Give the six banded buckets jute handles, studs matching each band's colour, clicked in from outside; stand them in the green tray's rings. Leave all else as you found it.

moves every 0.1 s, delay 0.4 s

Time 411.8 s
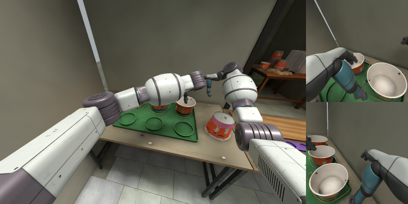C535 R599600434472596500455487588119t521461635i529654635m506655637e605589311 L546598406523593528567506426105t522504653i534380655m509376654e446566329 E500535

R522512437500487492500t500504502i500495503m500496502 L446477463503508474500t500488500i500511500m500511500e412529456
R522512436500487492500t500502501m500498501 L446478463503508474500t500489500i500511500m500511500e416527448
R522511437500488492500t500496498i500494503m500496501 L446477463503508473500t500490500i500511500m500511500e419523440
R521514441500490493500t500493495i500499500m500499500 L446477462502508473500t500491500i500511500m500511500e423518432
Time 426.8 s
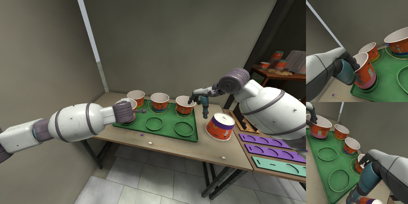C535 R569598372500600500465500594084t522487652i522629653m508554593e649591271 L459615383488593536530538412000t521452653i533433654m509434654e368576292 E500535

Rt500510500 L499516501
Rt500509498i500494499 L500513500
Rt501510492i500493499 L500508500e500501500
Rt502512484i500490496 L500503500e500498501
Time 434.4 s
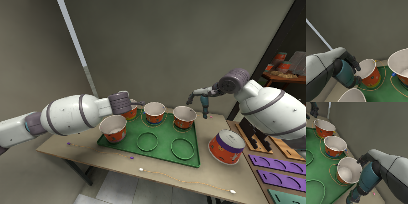C535 R569598372500600500465500594119t521486652i534630654m509630654e649591271 L458602384487592537530539413018t521462653i534423655m509423655e367571293 E500535

hold
R504494503500497499500t500508502i500495501m500498500 L498500499499502500500
R509489506499494498500t500511502i500492501m500494500 L495499498498504500500
R519488513499489497500t500514501i500489500m500491500 L491498496496507499500
R528493520499484496500t500513500i500490500m500489500 L489497495494510498500
R538503527498481496500t500511500i500490500m500489500 L487497494492512498500
R544512531498480495500t500510500i500490500m500489500 L486497493492513499500
R547518533499480495500t500510500i500489500m500489500 L485498493492513499500
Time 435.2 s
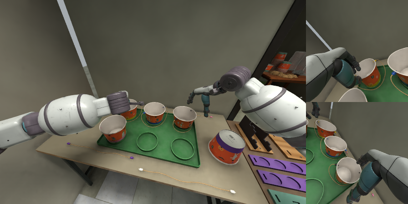C535 R572595374502600499459502591110t522494653i534623655m509627654e649588273 L457602383489593535526537411018t521462653i534423655m509423655e363570290 E500535

R548520533500479495500t500511500i500489500m500489500 L485497493492513498500
R548521532500479494500t500511500i500489500m500489500 L485497493492513499500
R546521531500479494500t500510500i500489500m500488500 L485497494492513500500e485484482
R543526529501479493500t500509500i500488500m500488500 L485497494492513500500
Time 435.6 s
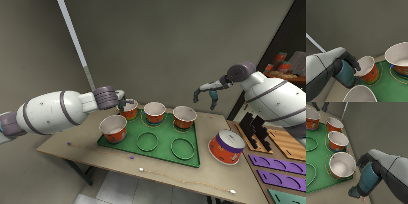C535 R589597386509600499436507576083t522508653i534610654m509613654e648585277 L451601380495596527510527404018t521462653i534423655m509423655e355565280 E500535

R538533526502479493500t500508500i500488500m500488500 L486497494492513500500
R532542521502480494500t500508500i500494500m500489500 L487497493492513500500
R527547518502481494500t500502500i500496500m500495500 L486497493492513501500
R522551515502485495500t500502500i500497500m500495500 L486497493493511501500
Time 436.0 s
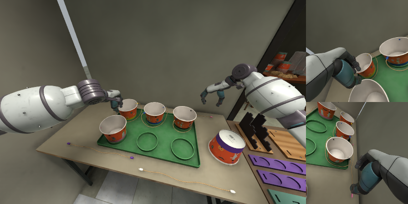C535 R610606399516599502416512553057t522521653i534597655m509599654e642583285 L445600377500599516492516402018t521462653i534423655m509423655e349559273 E500535

R519547513501489496500t500499500i499500500m501500500 L486497494494509500500
R514536510501494497500t500503500i500499500m500498500 L489497495496505500500
R508523506501497498500t500501500i500499500m500499500 L492498496498502500500
R504511502i501500500m500499500
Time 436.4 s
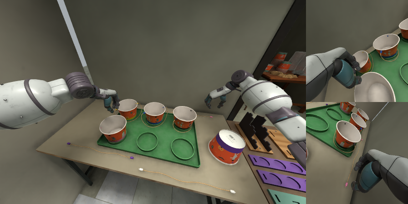C535 R623625409521597510405518527040t522528653i534588655m509588654e635584292 L440599373500600505473504404018t521462653i534423655m509423655e345556268 E500535

Rt500505499i500498499m500498499
Rt500502500i500499500m500499500
Rt500503500
R500501501t500504499i500498500m500498500
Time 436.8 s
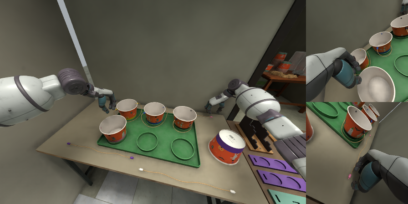C535 R629638412523597513404520519037t522529653i534586655m509586654e631586295 L435598371500600500466500406018t521462653i534423655m509423655e344555265 E500535

R499503500t500499500i500500501m500501500
R498506499i500501500
R496511498500501499500i500501500
R495514498
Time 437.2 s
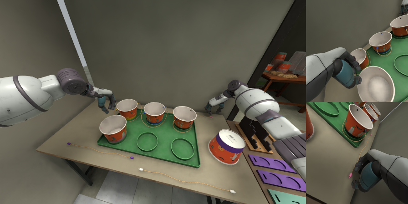C535 R629639412523596513404520520033t522532653i534585654m509585654e631586295 L435598371500600500466500406018t521462653i534423655m509423655e344555266 E500535

R496513498
R497509499
hold
hold
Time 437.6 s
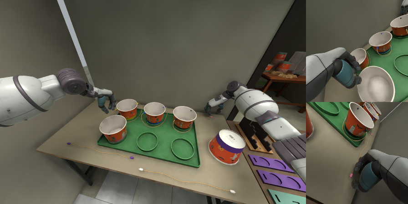C535 R628642412524596513404521520034t522531653i534585654m509585654e631588295 L435598371500600500466500406018t521462653i534423655m509423655e344555266 E500535

R500500500
hold
R500501500
R500503500
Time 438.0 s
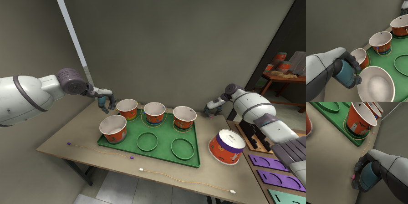C535 R627645412524596513404521521034t522531653i534585654m509586654e631589294 L435598371500600500466500406018t521462653i534423655m509423655e344555266 E500535

R500505500
R500506500
R500506500
R500506500
R500500500
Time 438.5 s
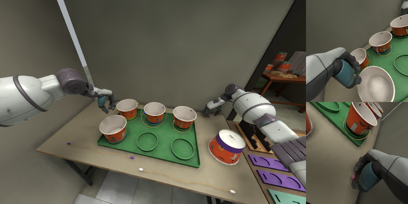C535 R627646412524596513404521521034t522531653i534585654m509586654e630590294 L435598371500600500466500406018t521462653i534423655m509423655e344555266 E500535

hold
R501500500
hold
hold
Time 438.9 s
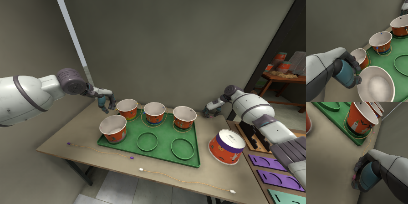C535 R626648412524596513404521520034t522531653i534584654m509586654e630590294 L435598371500600500467500406018t521462653i534423655m509423655e344555266 E500535

hold
hold
R503500499
R505500498500501500500
R508500497500506500500
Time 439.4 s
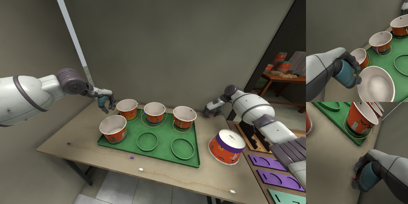C535 R627647412524596513404521521034t522531653i534585654m509586654e630590294 L435598371500600500467500406018t521462653i534423655m509423655e344555266 E500535

R509500497500512500500
R508500497500520500500
R507500497500526500500
R506500497501530500500
R505500497501531500500
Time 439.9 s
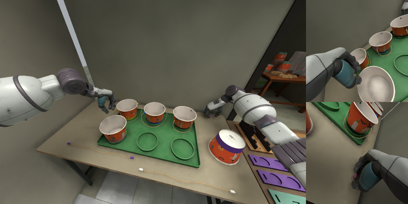C535 R629647411525596511406521526034t522531653i534585654m509586654e632591292 L435598371500600500466500406018t521462653i534423655m509423655e344555266 E500535

R504500496501532500500
R503501496500532500500
R504500495500531499500
R503500493501530499500
